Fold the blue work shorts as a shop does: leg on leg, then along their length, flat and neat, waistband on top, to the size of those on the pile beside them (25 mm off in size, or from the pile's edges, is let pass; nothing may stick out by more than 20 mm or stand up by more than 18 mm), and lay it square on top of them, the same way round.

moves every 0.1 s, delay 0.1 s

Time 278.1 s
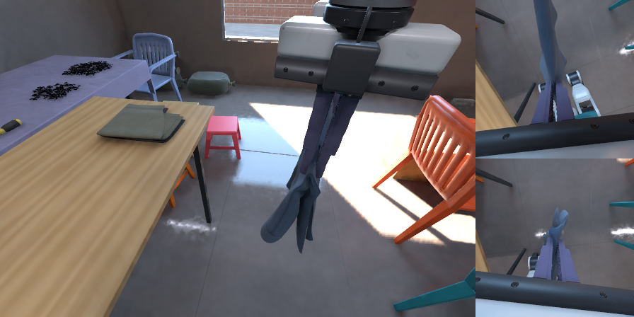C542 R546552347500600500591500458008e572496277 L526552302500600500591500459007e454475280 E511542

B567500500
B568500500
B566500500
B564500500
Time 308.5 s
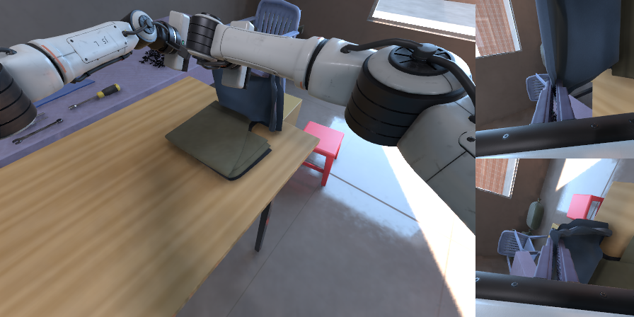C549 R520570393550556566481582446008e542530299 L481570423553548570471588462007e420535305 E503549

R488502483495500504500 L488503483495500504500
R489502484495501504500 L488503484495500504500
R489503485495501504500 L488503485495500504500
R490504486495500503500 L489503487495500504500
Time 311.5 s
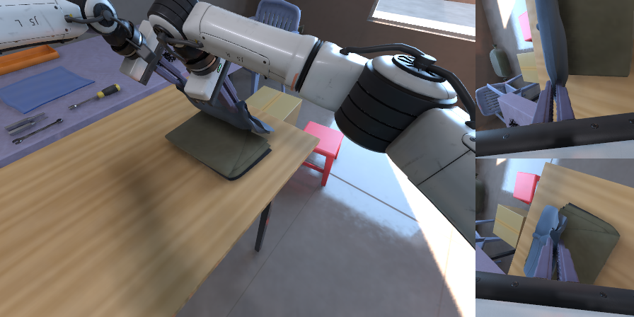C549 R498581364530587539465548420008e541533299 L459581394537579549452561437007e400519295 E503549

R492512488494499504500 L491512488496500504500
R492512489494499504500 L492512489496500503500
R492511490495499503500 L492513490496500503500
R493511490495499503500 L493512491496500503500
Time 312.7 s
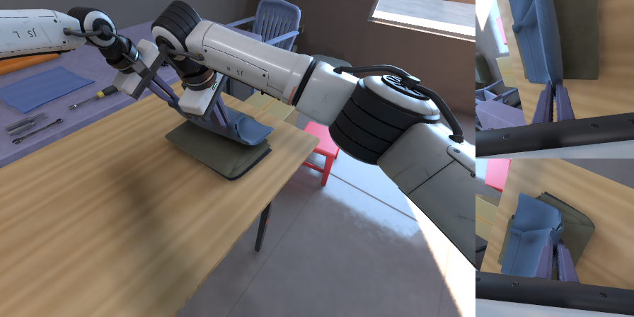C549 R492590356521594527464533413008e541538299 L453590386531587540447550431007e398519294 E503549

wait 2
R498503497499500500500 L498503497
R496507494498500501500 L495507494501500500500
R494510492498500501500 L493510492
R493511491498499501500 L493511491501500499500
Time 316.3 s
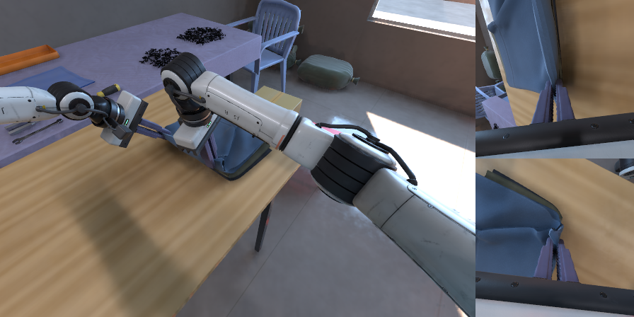C549 R482610342508599510461512409008e540557295 L444610371538578549452562438007e380528280 E503549

R500499500
hold
hold
hold
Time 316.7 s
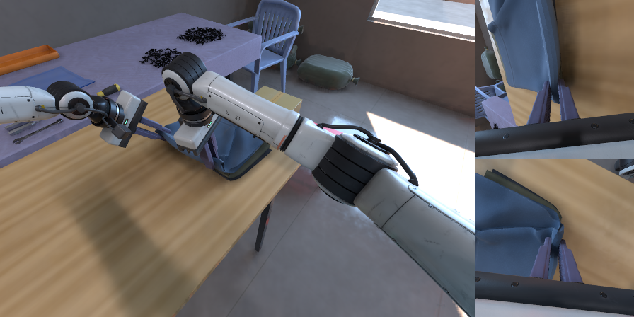C549 R482610342507599510461512409015e540557295 L443610371538578549452562438015e380528280 E503549

hold
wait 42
R500500500500500499507 L500500500500500500508
hold
R500499500500500500513 L500499499500500500514
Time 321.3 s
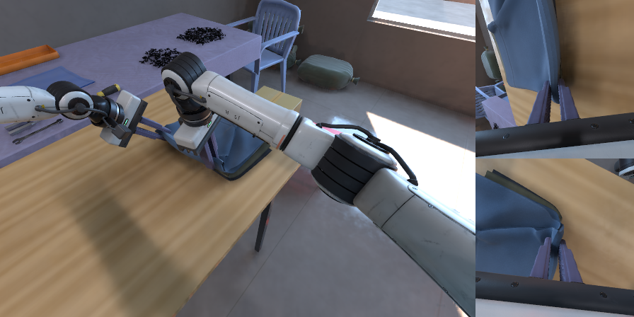C549 R482610342508599510461512409015e539557295 L443610371538578549452562438015e380528280 E503549

R500498500 L499498498
R500497500499499501510 L499498498500500500505
R499495499498499501500 L498497497
R500493499498499501505 L496495495500500500505
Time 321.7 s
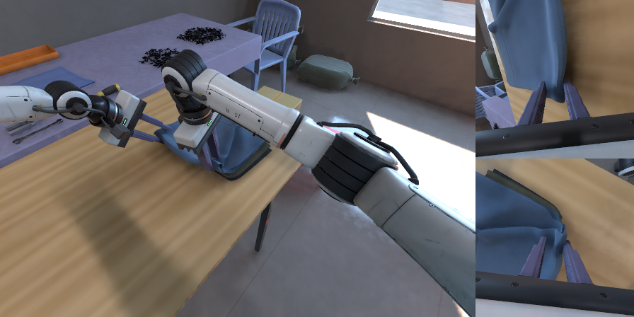C549 R482609342507599509461511408033e540557295 L443609371538579549452562438034e379528280 E503549

R499491498 L495492493
R499489499499499501504 L495491492499500500504
R499488499498498501500 L495490493
R500487499498497501503 L496489496499500501500
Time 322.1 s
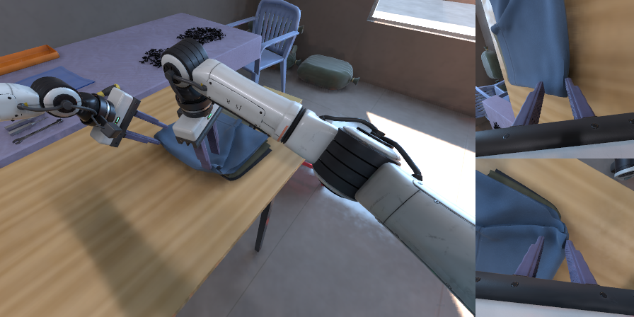C549 R482605341505600507463508408042e540555296 L441606368538579549452562437043e377527276 E503549

R501485499498494501500 L497487497498500502500
R503483500498492501500 L498484499497500503505
R505480500499491501500e507484506 L498481500495500503500
R506479500499490500505e510479506 L497478500495500503500
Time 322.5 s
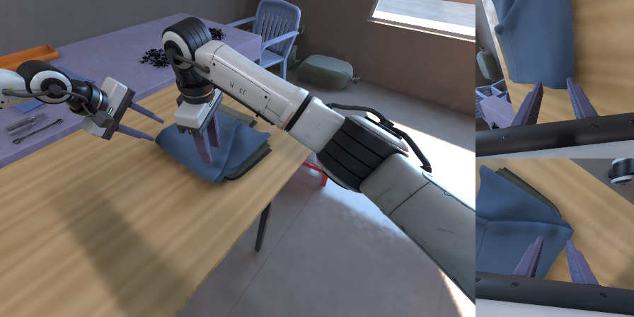C549 R482599341503600504470505405045e540551297 L440600366535581547450559436048e376525275 E503549

R508477501498490500500e509478505 L497475500496500504500
R508475500498490500500e509478504 L497474501496500504500
R506483500499494500500e506484503 L499482501497500502500
R502494500 L500493500498500501503
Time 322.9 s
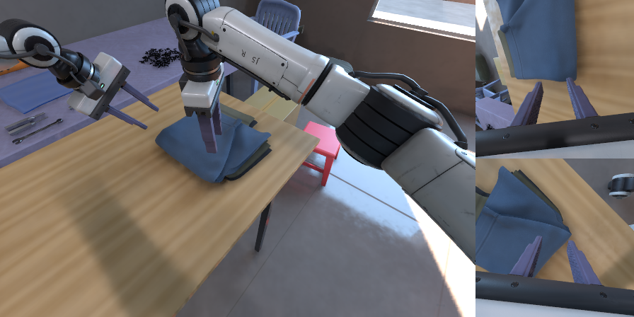C549 R486587341502600503486503401050e544541299 L438588367531586541448551432048e378520276 E503549

R500500500 L499500500
hold
hold
hold
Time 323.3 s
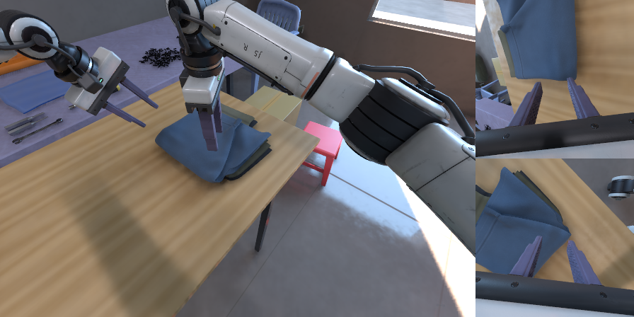C549 R486586341502600503487503401050e545540300 L438587367530587539447550431051e379519277 E503549

hold
B500500498
B499500491
B497500481
R501500500 L501500500 B496500469
L502500500 B495500459
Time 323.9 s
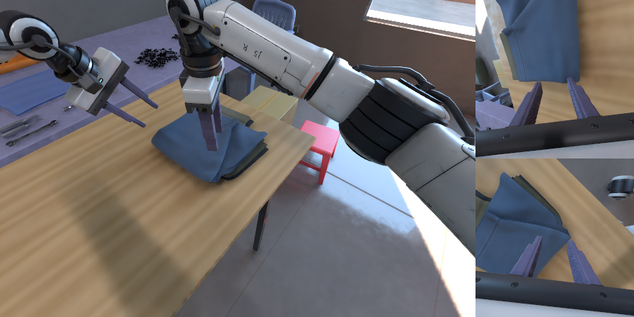C549 R486586341503600503487503401050e546540299 L438588367530587539447550431051e379519278 E503549

R501500500 B493500450
R501500500 B492500441
L501499500 B491501434
R501500500 B491501429
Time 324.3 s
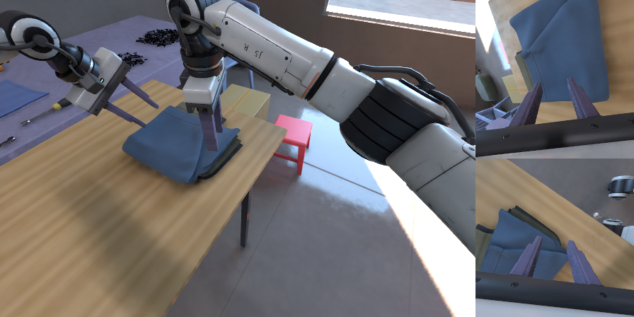C549 R486586341503600503487503401050e548540298 L439588367530587539447550431051e381519279 E503549

B490501426
B490501424
B490501423
B491500425
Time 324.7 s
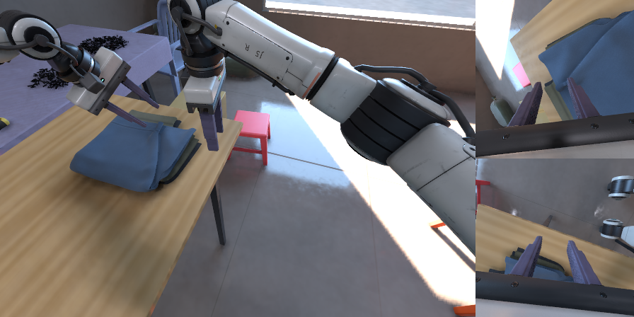C549 R487586341502600503487503401050e546540300 L439588367530587539447550431051e379519277 E503549

B491500429
B491501433
B492501439
B493500448
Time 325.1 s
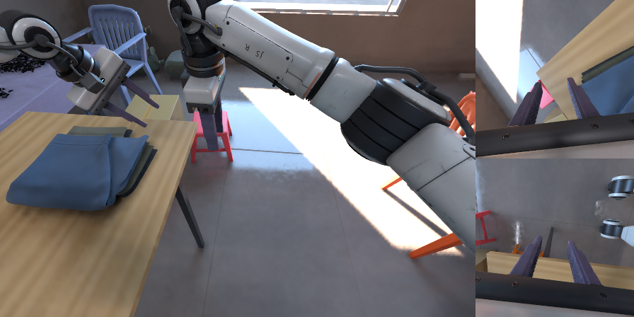C549 R487586341502600503487503401050e545540300 L439588367530587539447549431051e379519277 E503549

B494500457
L499500500 B496500466
R499500500 B497500477
B499500489
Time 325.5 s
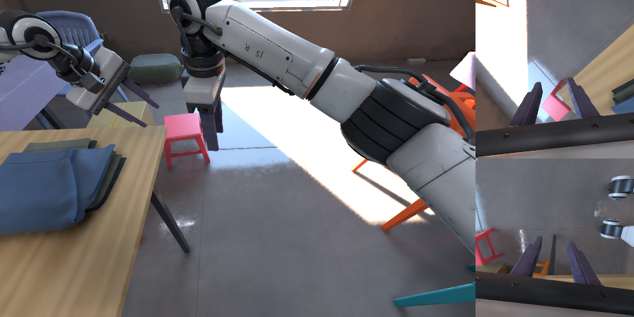C549 R486586341502600503487503401050e545540300 L439588367530587539447549431051e379519277 E503549

R498500500500499500500 L498500499 B503500498
B513500501
B526500501
R501501502 B538500500
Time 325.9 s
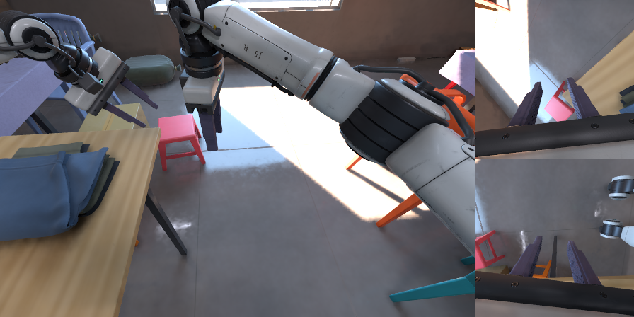C549 R486586341502600503487503401050e545540301 L438587367530587540447550431051e379519278 E503549

L501502502500500500500 B548500500
B555500500
B560500501
B562500501
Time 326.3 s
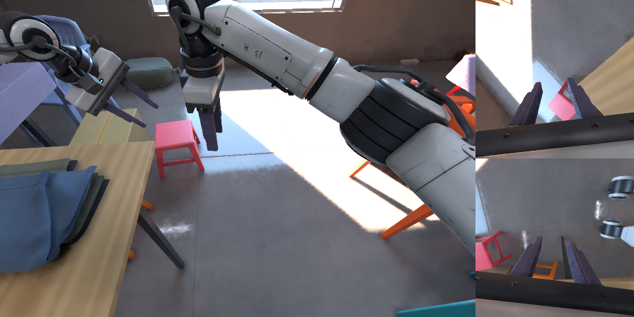C549 R486586341502600503487503401050e545540300 L438588367530587540447550431051e379519277 E503549

B561500501
B557500501
B550500501
B541500501
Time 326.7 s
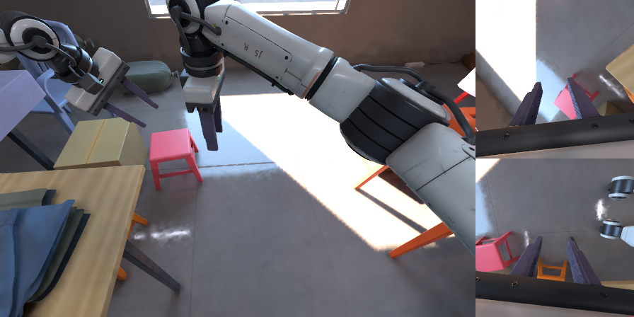C549 R486586341502600503487503401050e545540299 L438588367530587540447550431051e379519276 E503549

B531500500
B519500500
B507500501
B501500505
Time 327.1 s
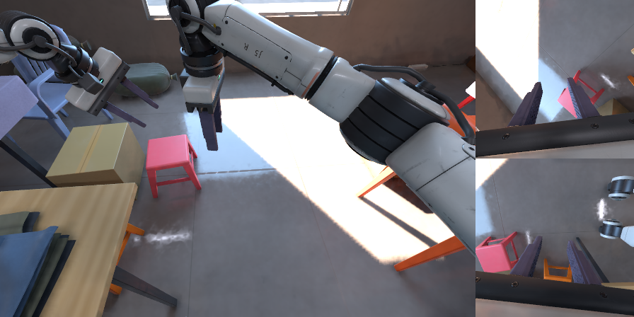C549 R486587341502600502487503401050e545540299 L438588366530587539447550431051e379519276 E503549

B501500513
B504500522
L498501500 B507500531
R499500500 B509501539
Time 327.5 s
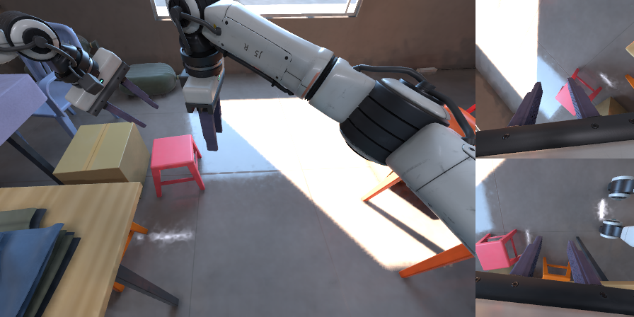C549 R486586341502600503487503401050e545540300 L438588367530587540447550431051e379519277 E503549

B510501546
B511500553
L500500500 B512500560
R500500500 B513501565
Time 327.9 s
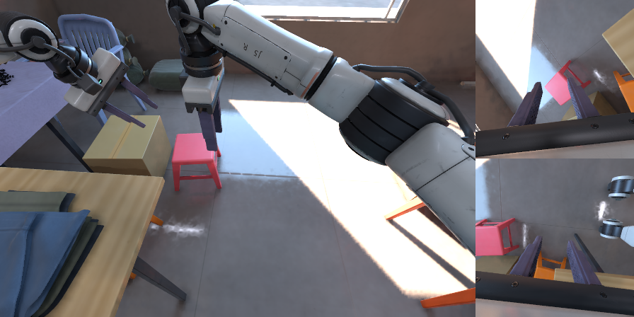C549 R486586341502600503487503401050e543540301 L438588366530587540447550431051e377519274 E503549

L499500500 B513501570
R499500500 B514501574
B515501577
L500500500 B516501578
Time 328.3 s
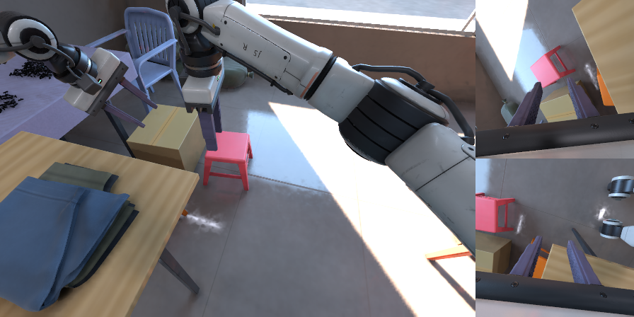C549 R486586341502600503487503401050e545540300 L438588366530587540447550431051e378519276 E503549

B516501579
B515501580
B515501579
B515501577
